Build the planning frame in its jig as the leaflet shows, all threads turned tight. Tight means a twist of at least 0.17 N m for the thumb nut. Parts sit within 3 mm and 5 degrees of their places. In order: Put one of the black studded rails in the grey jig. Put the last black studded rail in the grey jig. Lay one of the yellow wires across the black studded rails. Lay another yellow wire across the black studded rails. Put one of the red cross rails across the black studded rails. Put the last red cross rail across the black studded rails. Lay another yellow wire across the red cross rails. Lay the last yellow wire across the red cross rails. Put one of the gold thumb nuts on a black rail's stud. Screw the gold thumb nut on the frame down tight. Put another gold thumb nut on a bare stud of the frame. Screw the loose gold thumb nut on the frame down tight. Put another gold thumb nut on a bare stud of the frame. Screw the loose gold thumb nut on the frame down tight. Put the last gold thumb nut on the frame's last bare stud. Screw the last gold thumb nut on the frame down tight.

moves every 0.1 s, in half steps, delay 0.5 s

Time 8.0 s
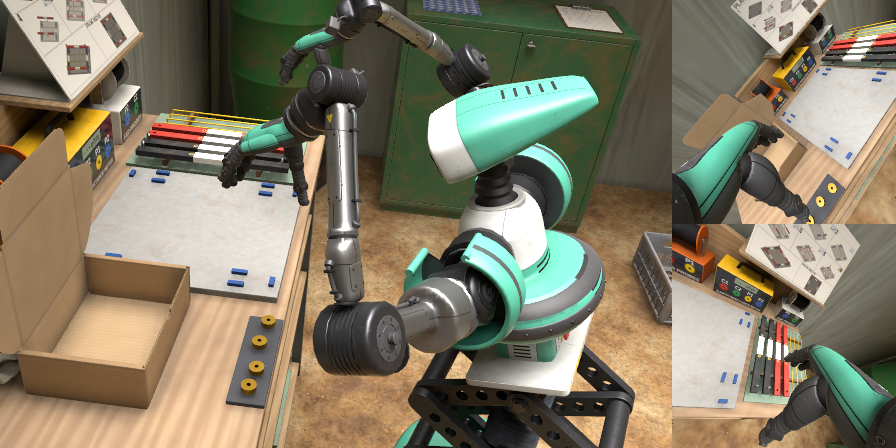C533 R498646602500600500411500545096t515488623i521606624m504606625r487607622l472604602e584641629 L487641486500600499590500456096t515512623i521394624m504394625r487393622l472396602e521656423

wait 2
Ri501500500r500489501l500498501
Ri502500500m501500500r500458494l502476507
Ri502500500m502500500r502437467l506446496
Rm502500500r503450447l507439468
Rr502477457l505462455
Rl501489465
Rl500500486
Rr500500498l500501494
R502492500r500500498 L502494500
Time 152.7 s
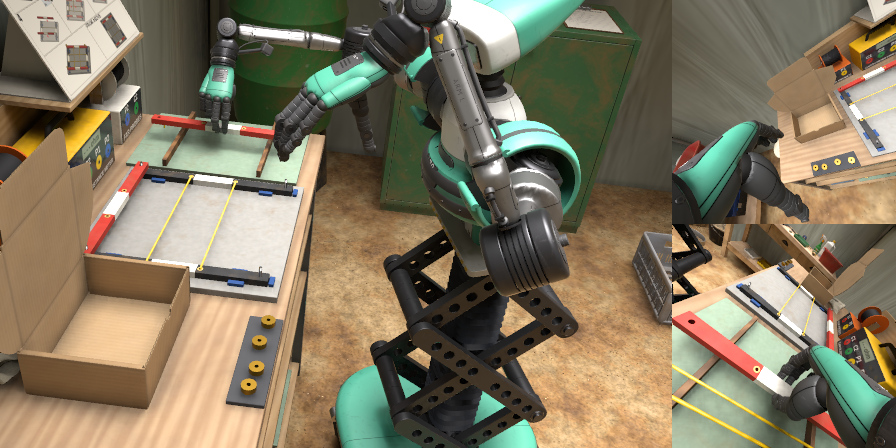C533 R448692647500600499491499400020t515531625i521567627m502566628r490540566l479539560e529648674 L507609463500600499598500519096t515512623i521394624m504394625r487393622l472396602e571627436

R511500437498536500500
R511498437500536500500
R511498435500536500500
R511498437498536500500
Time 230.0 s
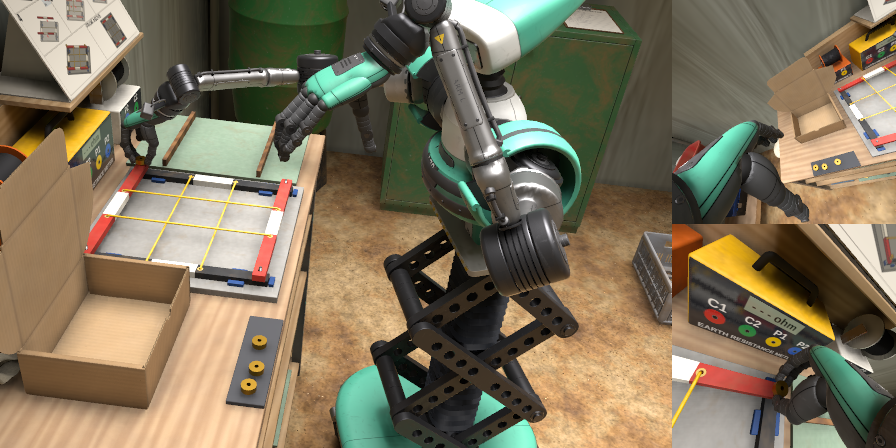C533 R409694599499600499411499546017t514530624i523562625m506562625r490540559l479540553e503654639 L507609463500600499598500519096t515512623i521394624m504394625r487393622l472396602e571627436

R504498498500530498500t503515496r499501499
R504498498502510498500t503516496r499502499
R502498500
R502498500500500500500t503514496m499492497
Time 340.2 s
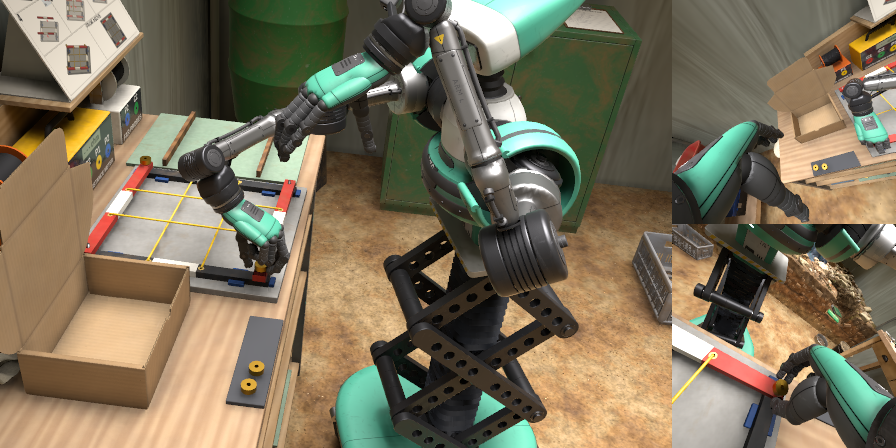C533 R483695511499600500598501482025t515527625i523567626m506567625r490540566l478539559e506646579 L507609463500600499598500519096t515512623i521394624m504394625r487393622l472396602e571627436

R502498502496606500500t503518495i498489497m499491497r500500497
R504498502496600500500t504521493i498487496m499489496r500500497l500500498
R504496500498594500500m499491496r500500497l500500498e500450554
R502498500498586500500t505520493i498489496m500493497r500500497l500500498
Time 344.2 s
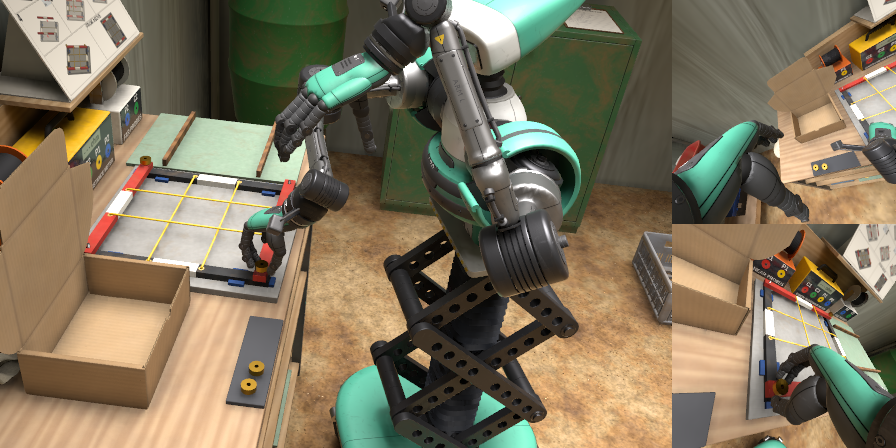C533 R484695511499600500414499551026t516527624i524569626m506568625r490543557l478541551e505641582 L507609463500600499598500519096t515512623i521394624m504394625r487393622l472396602e571627436

R500500502500394498500l500500503
R498500502500396498500r500501501
R498498502498402498500r500501501e501508544
R496498502498410498500
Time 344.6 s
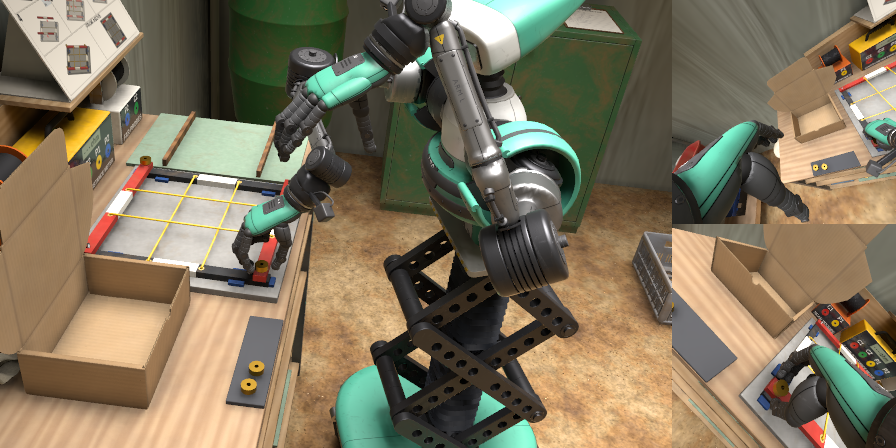C533 R484695511499600501403499475030t515525624i523570626m507570625r490540562l479539556e498639600 L507609463500600499598500519096t515512623i521394624m504394625r487393622l472396602e571627436

R496498502500414498500
R496500500500414498500
R496500500500412498500
R498500500500404498500
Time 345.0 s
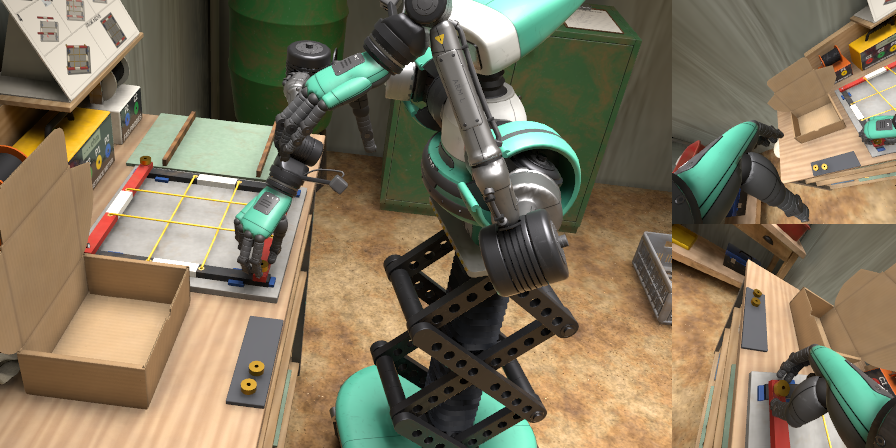C533 R484695512498600502450501413030t515524624i523570626m507569625r490540565l479539559e497641617 L507609463500600499598500519096t515512623i521394624m504394625r487393622l472396602e571627436

R500500500500400500500
R502500498500430500500
hold
R500500502500496500500
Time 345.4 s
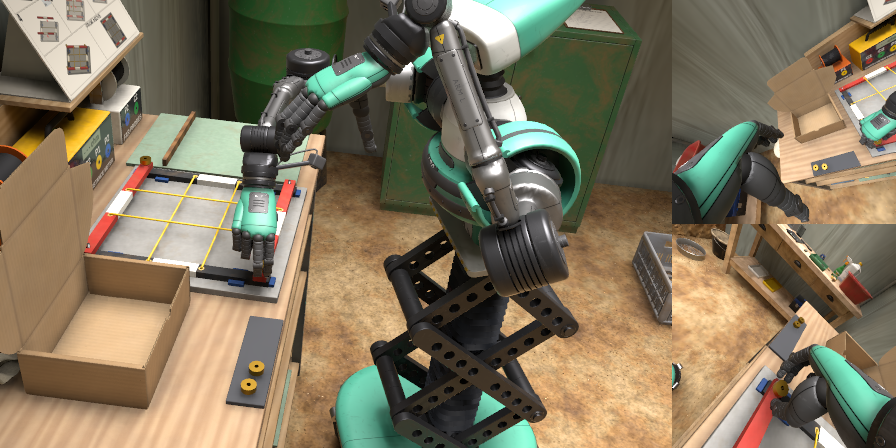C533 R484695512499600501513501401030t515524624i523570626m507569625r490540566l479539559e497646618 L507609463500600499598500519096t515512623i521394624m504394625r487393622l472396602e571627436

hold
Rt500501500i500497500m500498500
R498500502t500507500i500494500m500495500
R498502504500502500500t500510500i500494500
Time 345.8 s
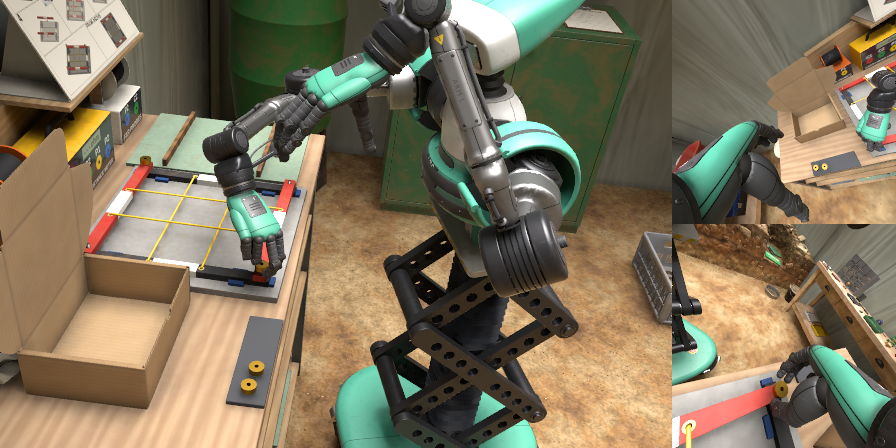C533 R484695512499600500565501424030t515524624i523570626m507569625r490540566l479539559e498651605 L507609463500600499598500519096t515512623i521394624m504394625r487393622l472396602e571627436

R498500504500504500500t500504500i500494500m500495500
R498500502500506500500t500503500i500495500m499500500
R498500502500508500500t501505498i500496498m499495498
R500500502500512500500t503523492i498489496m499488495r500500498l500500498e497494516
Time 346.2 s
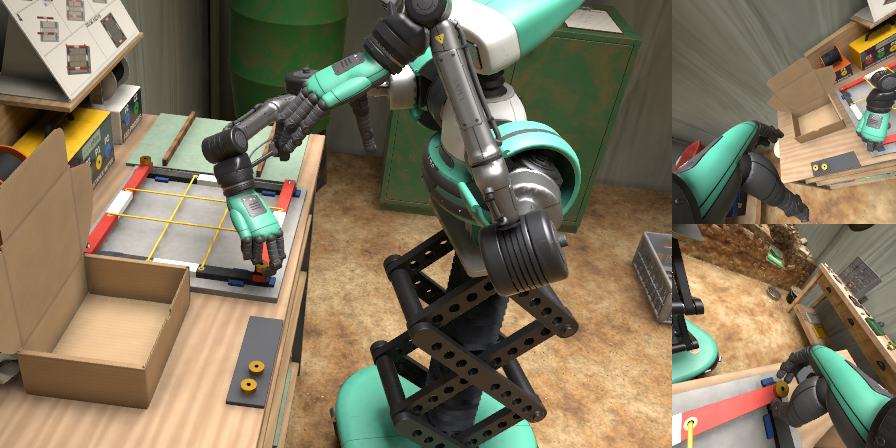C533 R484695512499600500565500424028t515525624i523568626m507568625r490540566l479539559e498652605 L507609463500600499598500519096t515512623i521394624m504394625r487393622l472396602e571627436

R500500500500522500500t505536483i497482492m499481491r500500497l501500497
R500498500498532500500t505534484
R500498500498536500500t504534483i497481493m500482492r500500497l501501497
R502498500500536500500r500500497
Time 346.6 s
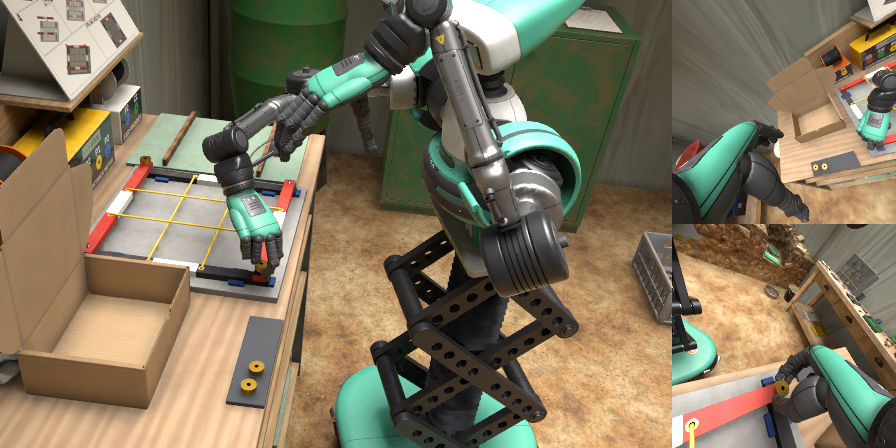C533 R484695512499600500562500422019t515531624i524563626m506567626r490540566l479539559e498652606 L507609463500600499598500519096t515512623i521394624m504394625r487393622l472396602e571627436

R502498500500528500500l500500498
R502498500500518500500t505532485i496483493m499482492r500500497l500500498
R502498500500512500500t505529487i496485494m499483493l500500498
R500498500500510500500t505527488i497486494m499484493r500501497l500501498e498486506
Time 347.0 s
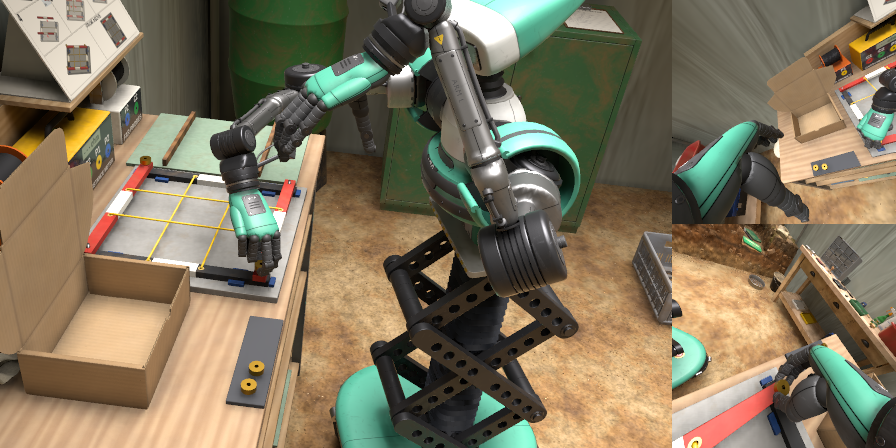C533 R483695512499600499547500412014t515534623i524562625m505565625r490540563l479539557e498651610 L507609463500600499598500519096t515512623i521394624m504394625r487393622l472396602e571627436

R500498502500512500500t505525489i497487495m499485494l500501498e499488508
R500498502500514500500t505524490m499486494
R500500500500522500500r499501499l500501499
R500498500500530502500
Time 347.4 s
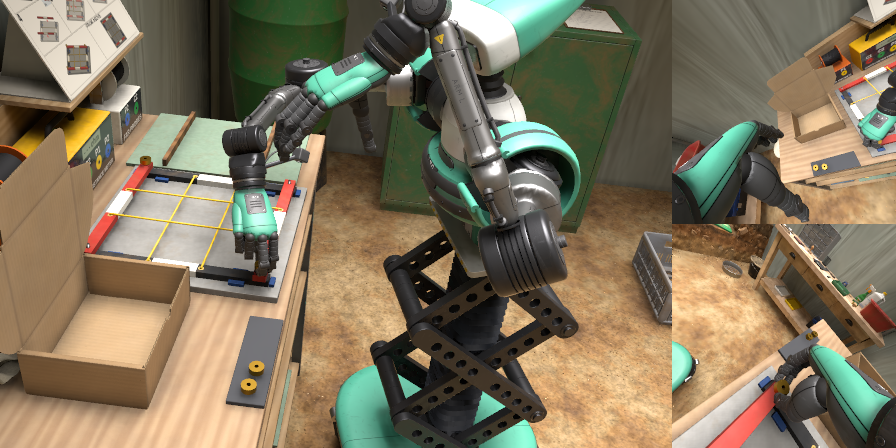C533 R484695512499600499529500404014t513534624i524561625m506565625r490540559l479540554e497650615 L507609463500600499598500519096t515512623i521394624m504394625r487393622l472396602e571627436

R500498500500536500500r499501499
R500498500500536500500
R500498500500536500500t504526489i498485495m500486494r500502499e501476510
R500498500500536500500
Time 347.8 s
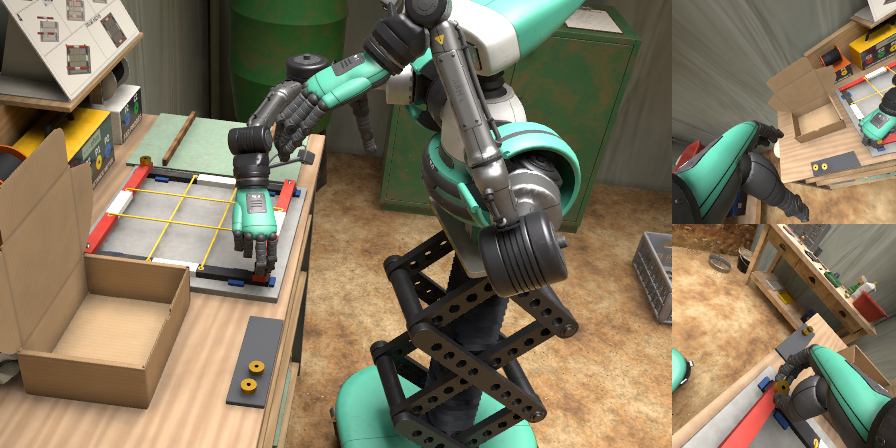C533 R484695512500600499520500402015t514533624i524562625m506565625r491541557l478541552e497648617 L507609463500600499598500519096t515512623i521394624m504394625r487393622l472396602e571627436

R500498500500538500500
R502500500500538500500
R500498500500536500500
R500498500500536500500t504524490
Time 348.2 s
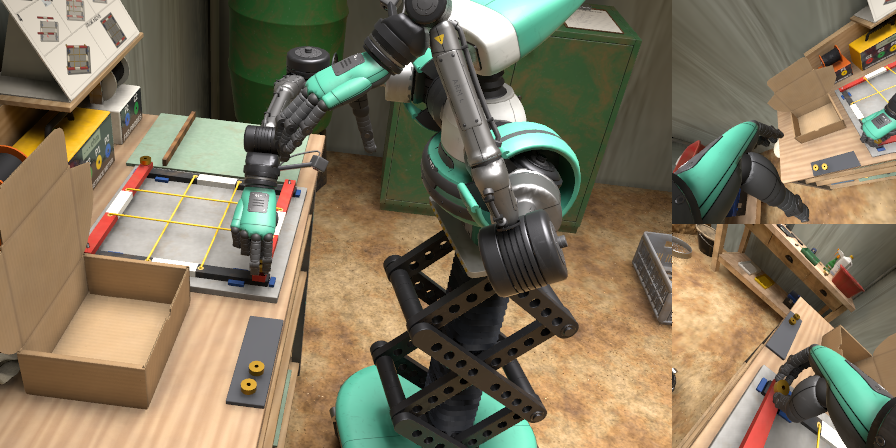C533 R484695512499600500494500400015t515533624i524562625m505565625r490542556l478542551e497645620 L507609463500600499598500519096t515512623i521394624m504394625r487393622l472396602e571627436

R500498500500538500500e499484490
R500498500500538500500
R500498500500536500500t504523491i496487495m500487495
R500498498500536500500
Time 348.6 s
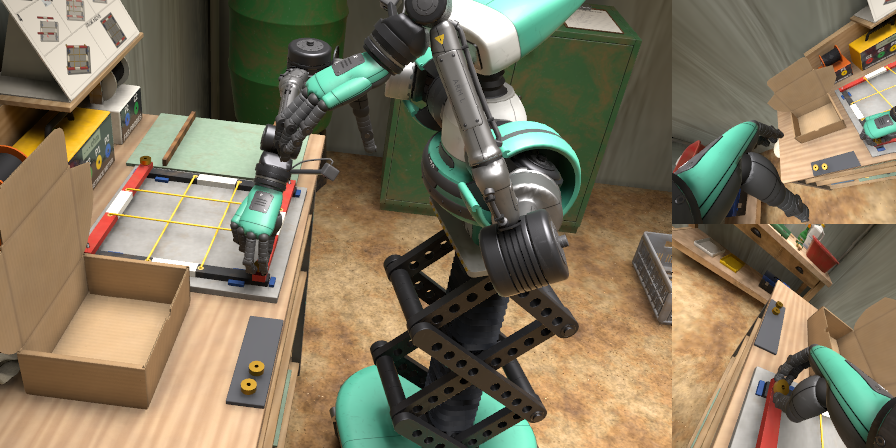C533 R484695512499600500467499406014t515534623i525561625m506565625r490543556l478542551e497641621 L507609463500600499598500519096t515512623i521394624m504394625r487393622l472396602e571627436

R500498500500536500500
R500498500500538500500
R500498500500538500500
R500500500500536500500e502490470
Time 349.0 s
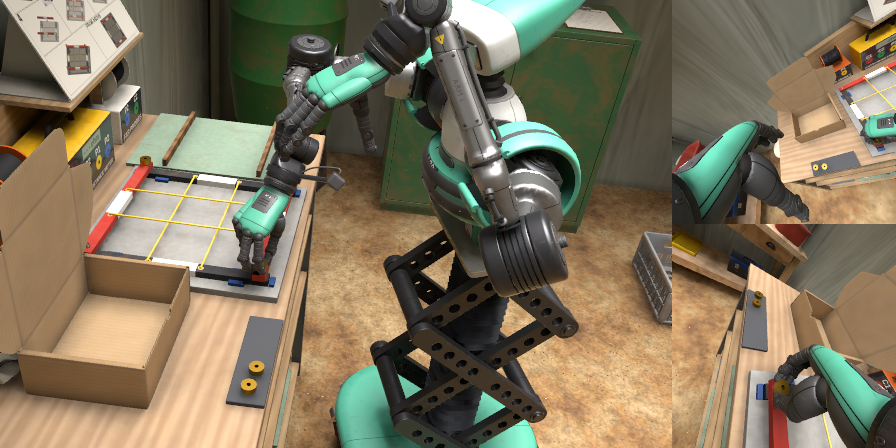C533 R484695512499600499442499418014t515533624i525561625m506564625r490543556l478542551e497639619 L507609463500600499598500519096t515512623i521394624m504394625r487393622l472396602e571627436

R500500500502536500500
R500498502502538500500
R500500502500538500500
R500500502500536500500
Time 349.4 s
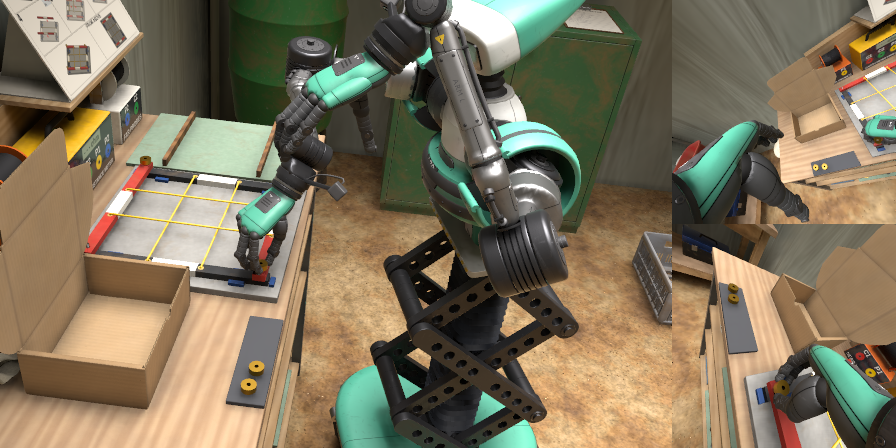C533 R484695512499600499422499437015t513533624i524561625m506564625r490543556l478542551e497639614 L507609463500600499598500519096t515512623i521394624m504394625r487393622l472396602e571627436

R500498502500536500500t509523491
R500498502500538500500
R498498504500538500500
R500498504502536500500e507494465
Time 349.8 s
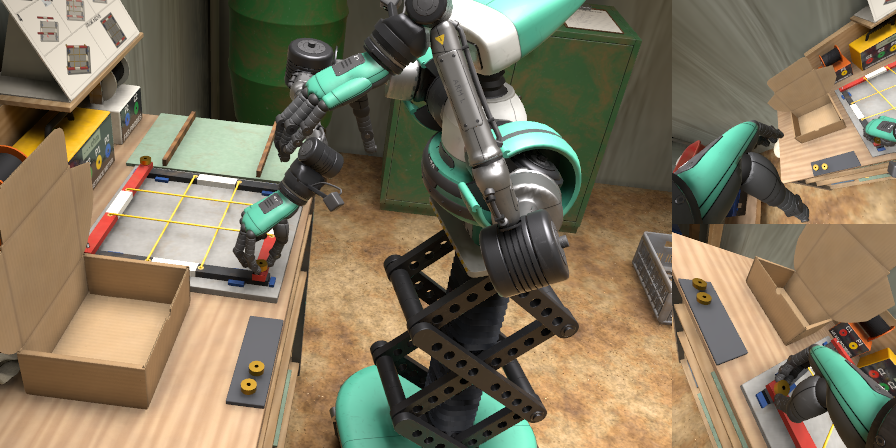C533 R484695511499600500408499461015t512533624i524561625m506565625r490543556l478542551e497637608 L507609463500600499598500519096t515512623i521394624m504394625r487393622l472396602e571627436

R500500504502528500500t511524491
R500500504500520500500
R501500508500514500500t505524491i498488496m499483493
R501498508502514500500
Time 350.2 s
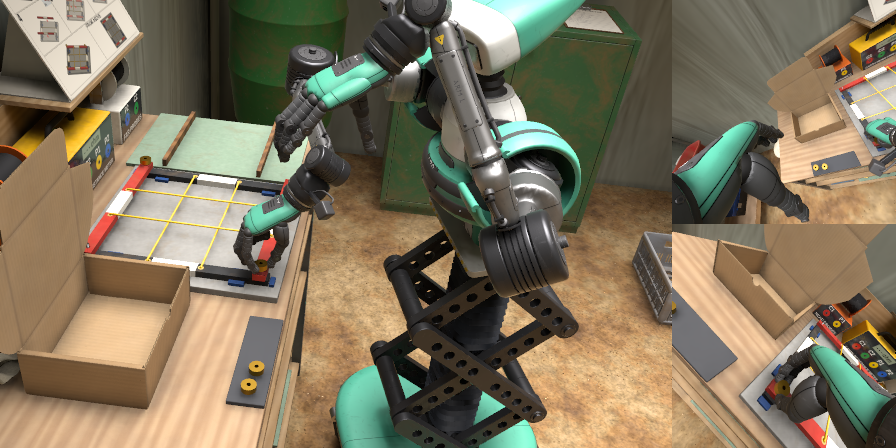C533 R484695511499600499401499487015t511533623i524561625m506565626r490543556l478542551e498638601 L507609463500600499598500519096t515512623i521394624m504394625r487393622l472396602e571627436

R501498508502514498500t501523491
R501500508500512498500t501522491
R501500508500512500500t501520492i497491497m500484494
R501500508502514500500t501519493i498493497m500485494
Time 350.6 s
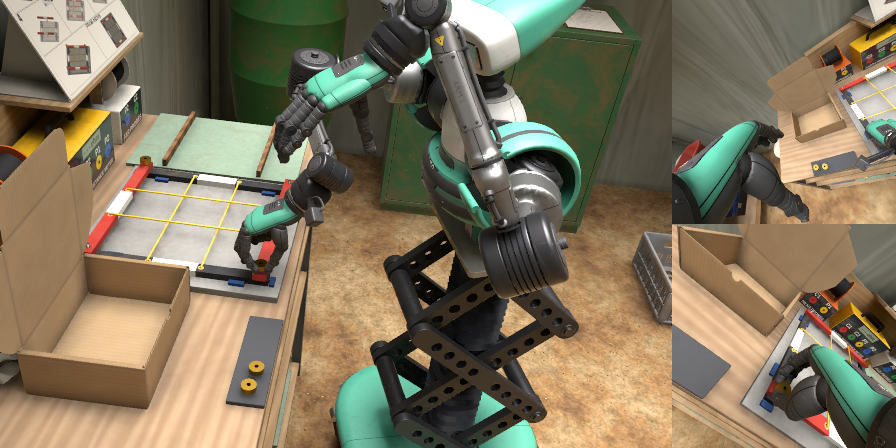C533 R484695511499600499400499505012t519535623i523559625m506566626r490543556l478542551e499638596 L507609463500600499598500519096t515512623i521394624m504394625r487393622l472396602e571627436

R501500508502514498500t501518493m499486494
R501500508500514498500t502517494i498494497m499488495
R501500508500512500500t502516494i498495498
R501500508502514500500m499486494
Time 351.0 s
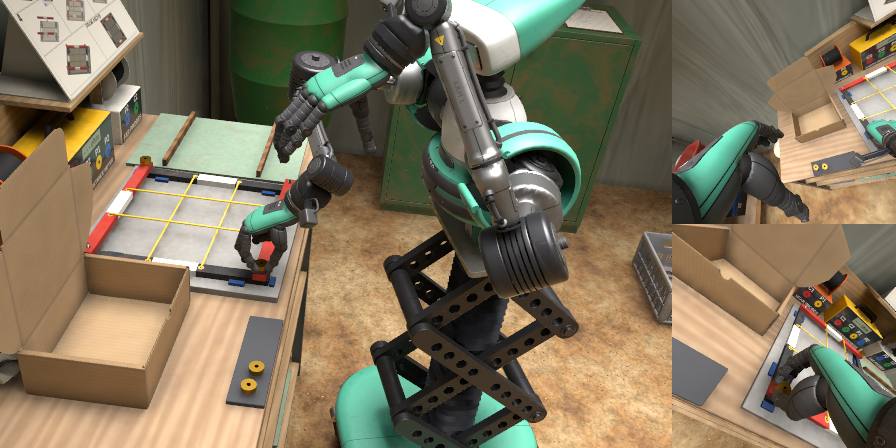C533 R484695511499600499401499514011t517535624i524557625m506566626r490543556l478542551e500639593 L507609463500600499598500519096t515512623i521394624m504394625r487393622l472396602e571627436

R501500508502522500500t503518494m498485494
R501500508500532498500t504520493i498493498m498485494
R503500508500536498500t504522492m498484494
R503500508502538500500m499484493
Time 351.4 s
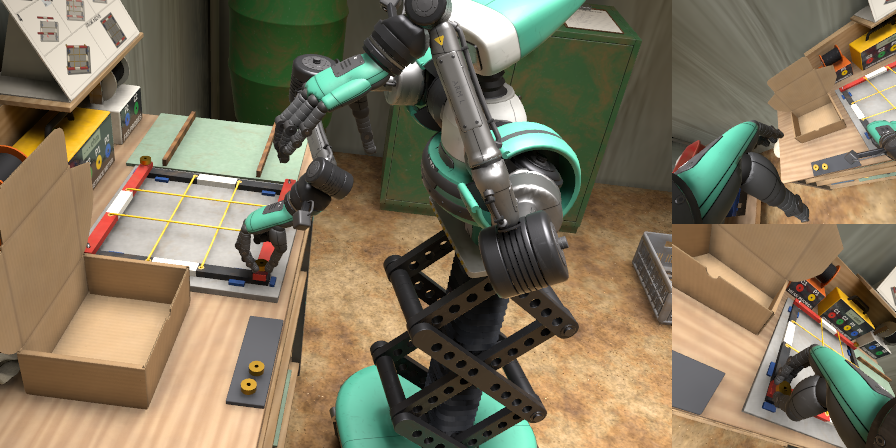C533 R484695510499600499403499523012t515534624i524557624m507566626r490543556l478542551e501639591 L507609463500600499598500519096t515512623i521394624m504394625r487393622l472396602e571627436

R502500506502538500500t498516494i500498499m499487495e514502471
R504500506500536498500t498514495i500499500m499488496
R504500506500522498500t498512495i500498499m499490496
Rt497505498i500498499m499493497
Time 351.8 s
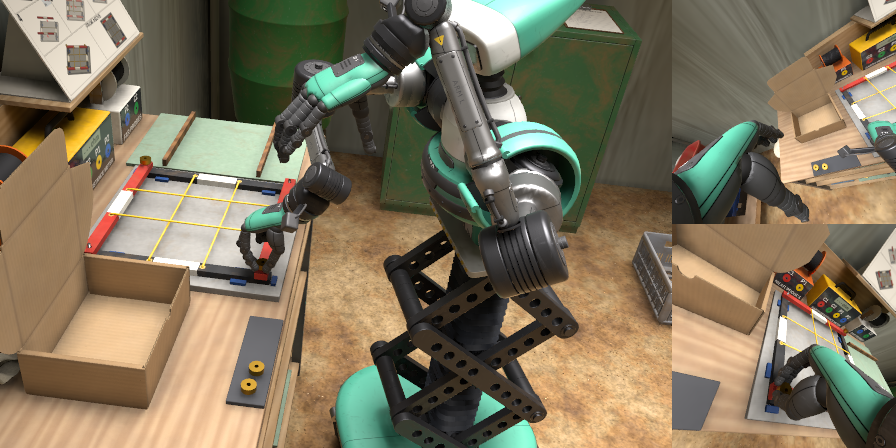C533 R483695511499600499409499541007t518537623i522554624m507564625r490543556l478542551e502641587 L507609463500600499598500519096t515512623i521394624m504394625r487393622l472396602e571627436

Rt497503499i500499500m499494498
Rt497501500i500500501m499495499
R502498502500500500500t497500500i500501501
Rt497501500
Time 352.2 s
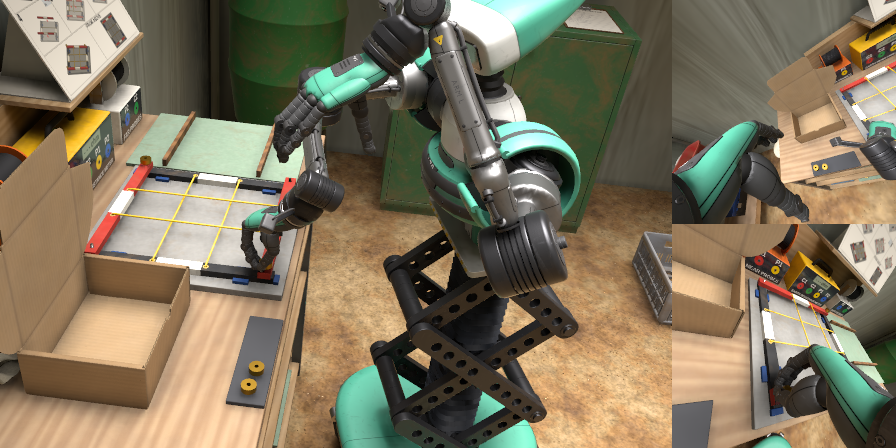C533 R483695511499600500423499563000t519542622i523554624m507562625r490543556l478542551e505642581 L507609463500600499598500519096t515512623i521394624m504394625r487393622l472396602e571627436

Rt497503499i500499499
Rm500495498
R502498500500500500500
hold
R502500502
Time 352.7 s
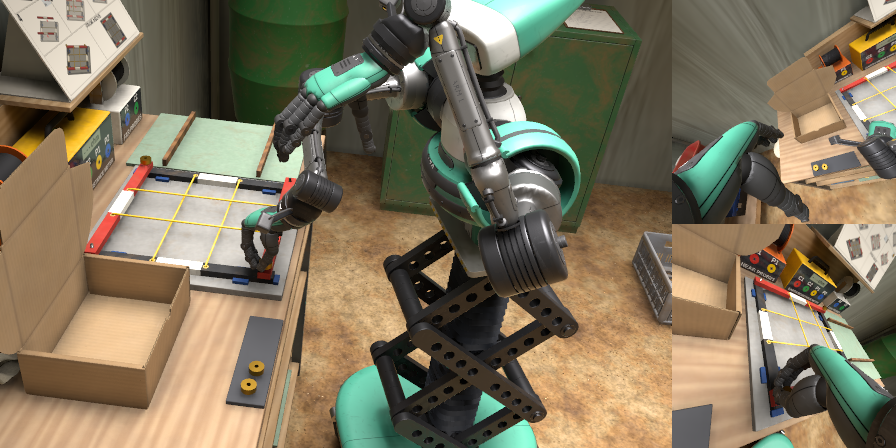C533 R483695511498600500424499565002t518540623i523554625m506561626r490543556l478542551e505642580 L507609463500600499598500519096t515512623i521394624m504394625r487393622l472396602e571627436

R502500502
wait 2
R500498502500500500500
hold
R502500500
hold
R504500502t498503499r500500501
R508500501500496498500t498498500i501504501m500500499r500498502l500499501
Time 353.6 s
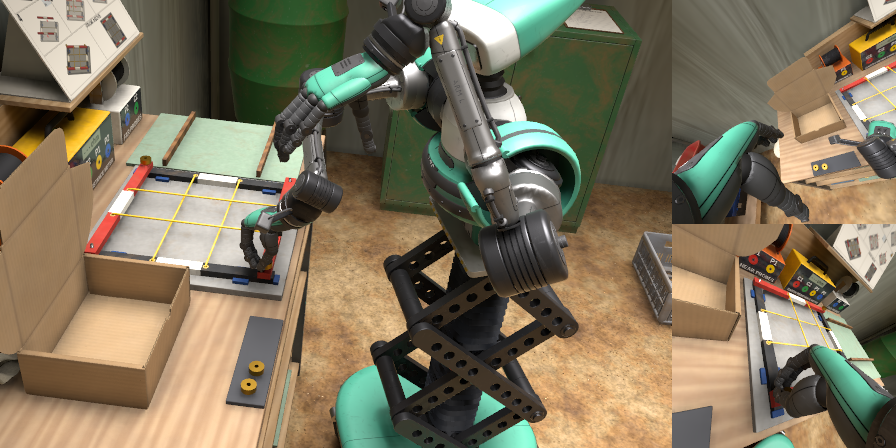C533 R482695511498600500424498565002t518540623i523554624m506560625r490543556l478542551e505642580 L507609463500600499598500519096t515512623i521394624m504394625r487393622l472396602e571627436

R510502501502492496500t497489502i501511502m500506500r500499503l501498505
R510500501502490496500t497484502i501515502m500509500r500498508l500499505
R508500503500488498500t497484501m500508500l500499504
R506500506500478500500t498490500i500506500r500499505
R504500506500464500500t499497500m500501500r500500502l500500502
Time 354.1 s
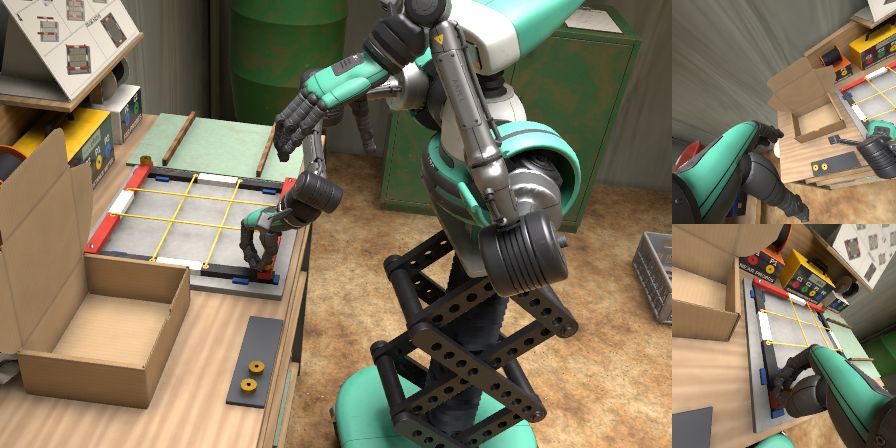C533 R482695511497600500424498565001t518540623i523554624m506560625r490543556l478542551e505642580 L507609463500600499598500519096t515512623i521394624m504394625r487393622l472396602e571627436

R502498506500450500500r500500502l501500502
R504498506500438498500t500501500
R504498506500434500500e480482562
R504498506500440500500l500499501
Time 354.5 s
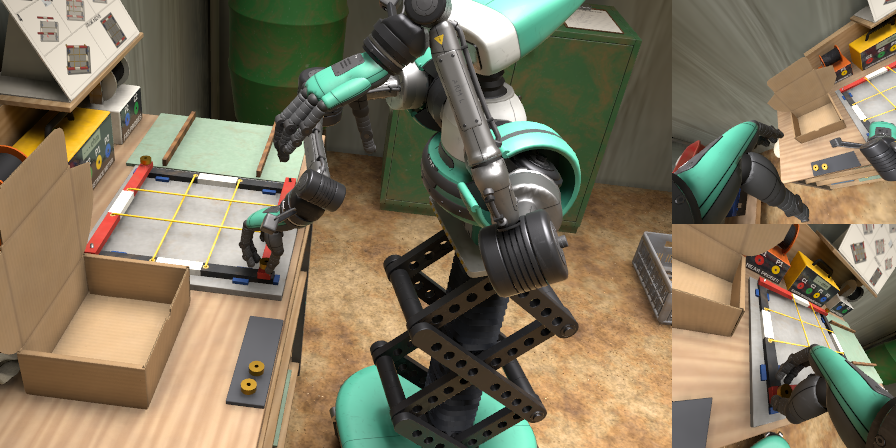C533 R484695512499600500420499560026t516527625i524568626m507568625r490541563l478540556e505642582 L507609463500600499598500519096t515512623i521394624m504394625r487393622l472396602e571627436

R504500504500464500500
hold
hold
hold
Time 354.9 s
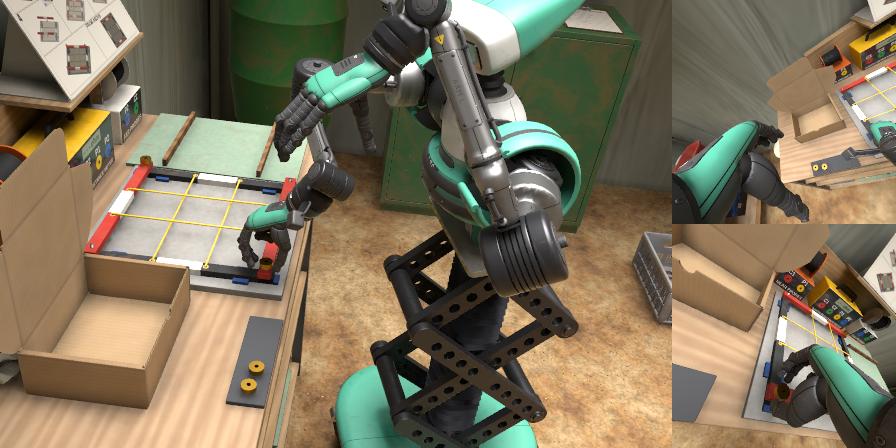C533 R485695513499600500404499528031t515523624i524569626m507570625r490541566l479540558e501640591 L507609463500600499598500519096t515512623i521394624m504394625r487393622l472396602e571627436

R500498500
hold
R498498500
hold
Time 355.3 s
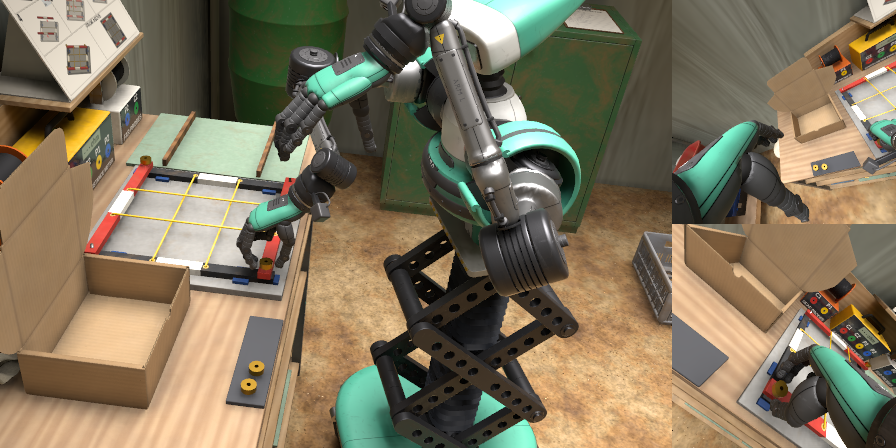C533 R485695514499600500400499500031t515524624i524569626m507570625r490541566l478539559e499638599 L507609463500600499598500519096t515512623i521394624m504394625r487393622l472396602e571627436

hold
Ri500499500
Rt500506500i500494500m500494500
Rt500511500m500490500
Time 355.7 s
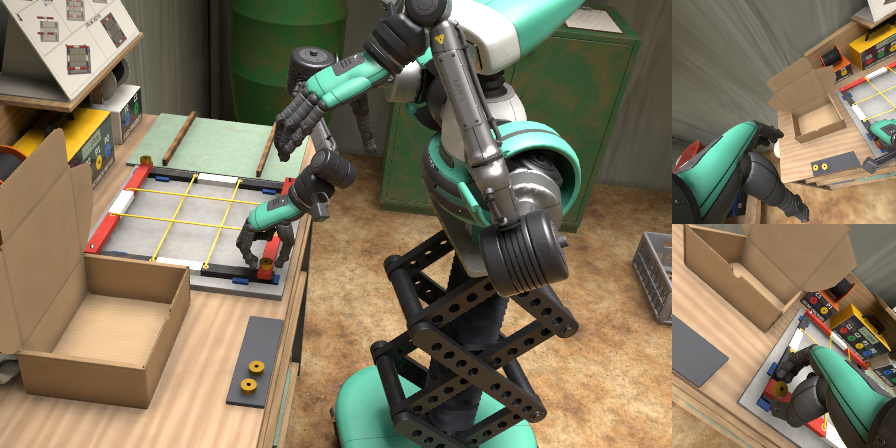C533 R485695514499600500400499500031t515524624i524569626m507570625r490541566l478539559e499638598 L507609463500600499598500519096t515512623i521394624m504394625r487393622l472396602e571627436

Ri500494500m500495500
Rt500499500i500494500m500495500
Rt501510497i499495499m499495498r500500499
Rt503525490i498489495m499488494r500500497l501501498
Rt505538482i497484493m499483491
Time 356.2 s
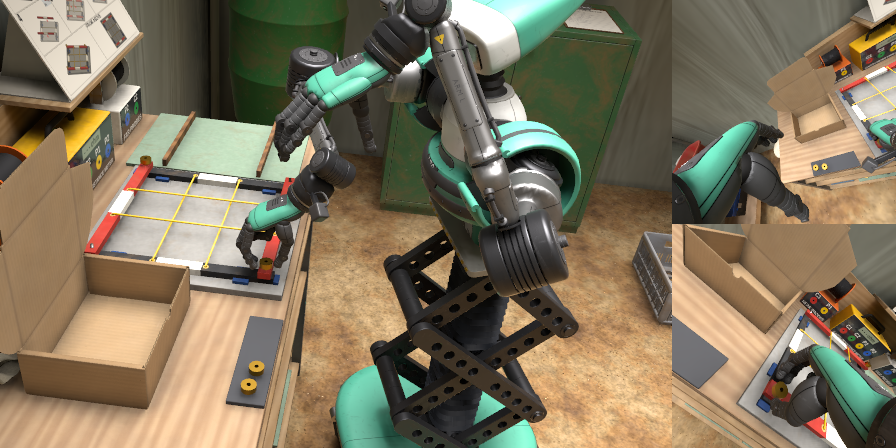C533 R485695513499600500400499500025t515526624i524566626m507566625r490541566l478539559e499638598 L507609463500600499598500519096t515512623i521394624m504394625r487393622l472396602e571627436

Rt504536484i498485494m499484492r500500497l501501497
Rt504538482i497483493m499482491r500500497
R498498502t503537481m499482490r500500497l500500498
Rt503536482i497484493m500483491r500500497l500500498
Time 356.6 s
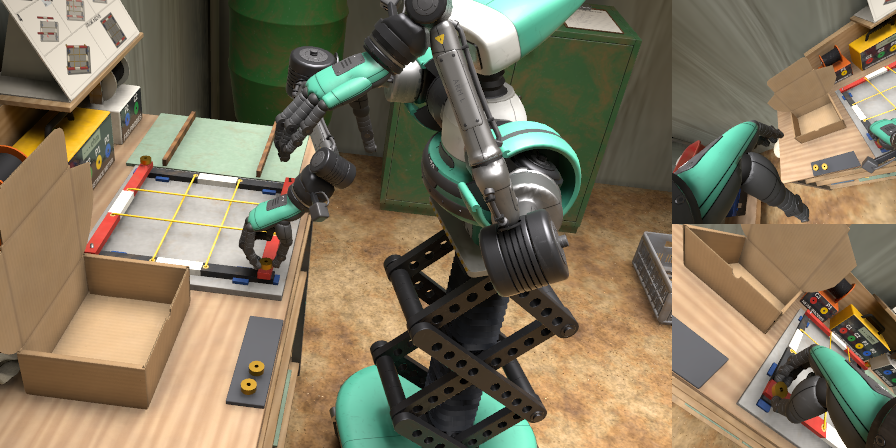C533 R485695513499600500400499500017t515529625i524561625m506562625r490541566l478539559e499638598 L507609463500600499598500519096t515512623i521394624m504394625r487393622l472396602e571627436

Rt502533485i498485494m499484492r500500497l500500498
Rt502530487i498487495m499485493l500501498
R500498502500504500500t501529487m499486493r500501497l500501498
R500498502500512500500t501527489i498489496l500501498
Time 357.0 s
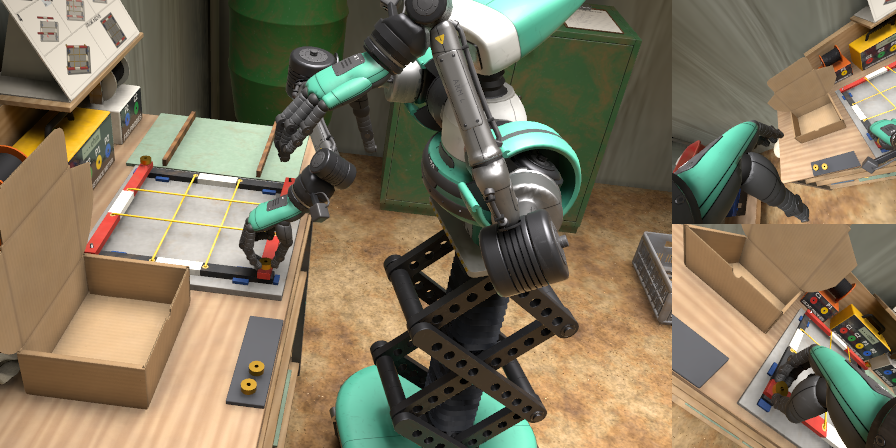C533 R485695513499600500400499500014t516531624i524560625m506562625r490541562l479540556e499638598 L507609463500600499598500519096t515512623i521394624m504394625r487393622l472396602e571627436

R500500502500516500500t501526490m500487494l500501498
R500500502500518500500r500501499
R500498502500520500500t502525490i498490496
R500498502500520500500
